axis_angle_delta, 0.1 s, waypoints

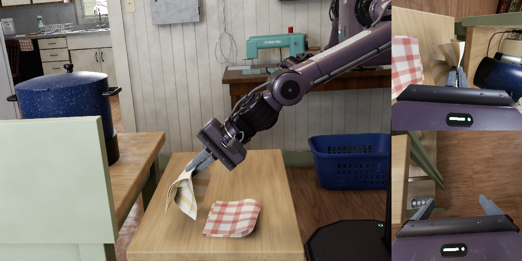R 403 -121 794, 56 0 -83, 0 -100 0, 110. L 587 572 856, 76 -9 -65, 65 -7 76, 3. Camera 449 1464 1224, 13 -95 -29, -99 -11 -8

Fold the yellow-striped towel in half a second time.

right position: 0.0 -0.1 0.0
left position: 0.3 0.0 0.1; gripper: 0.0
